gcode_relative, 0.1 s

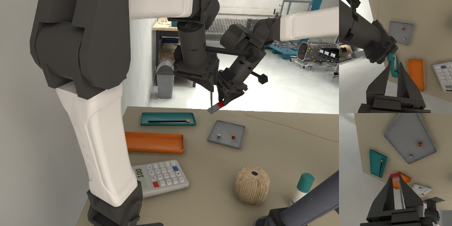R 406 -40 132, 20 41 -89, -85 -38 -37, 19. L 328 36 218, 47 -29 -84, -68 49 -55, 22. Camera -204 250 425, 87 -16 -47, -16 -99 3

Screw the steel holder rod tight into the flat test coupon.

T1 G91 G1 X0.0 Y0.0 Z0.0 A0.0 B0.0 C0.0 S8.7
T2 G91 G1 X1.1 Y1.9 Z-0.7 A-3.4 B2.6 C6.6 S21.7
